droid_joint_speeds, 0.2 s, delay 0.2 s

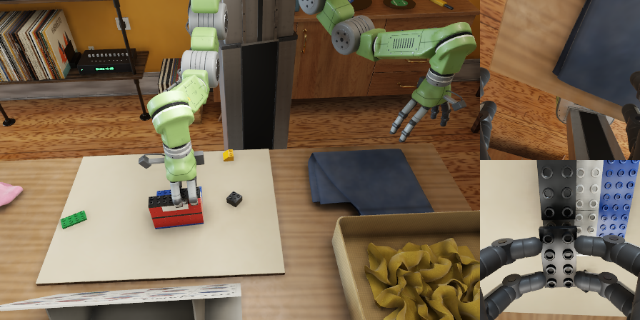R joints 19 -9 67 54 121 146 -72, 490 -339 121, 0 0 -100, -99 11 0, 26, tips 18 -22 130, 18 20 130, -18 20 130, -18 -21 130. L joints 21 -28 82 62 115 155 -164, 427 327 143, 0 0 -100, 20 -98 0, 126, tips 18 74 147, 18 -74 147, -18 -74 147, -18 74 147. Torso joints 731. Base. Camera 1099 -332 824, -69 15 -71, 23 97 -2

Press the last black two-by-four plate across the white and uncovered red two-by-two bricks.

[0.01, 0.03, -0.08, 0.02, 0.06, -0.07, 0.05, 0.91, 0.000, 0.000, 0.000, 0.000, 0.000, 0.000, 0.000, 0.000, 0.000, 0.000, 0.000, 0.000, 0.00, 0.00, 0.00, 0.00, 0.00, 0.00, 0.00, 0.00, 0.000, 0.000, 0.000, 0.000, 0.000, 0.000, 0.000, 0.000, 0.000, 0.000, 0.000, 0.000, 0.000, 0.000, 0.000, 0.00]
